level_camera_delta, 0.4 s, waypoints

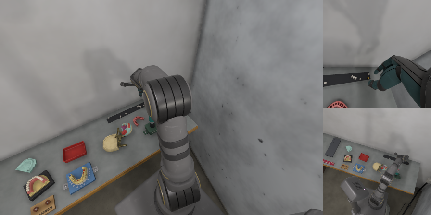R -110 532 593, -15 99 4, 18 -1 98, 12, tips 13 22 105, 13 57 106, 5 36 62. Base. Head -39 48. Camera 688, 0 74 67, 100 0 0

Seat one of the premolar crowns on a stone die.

R499500499500500500499t500500500i499500500m500500499 B499492500
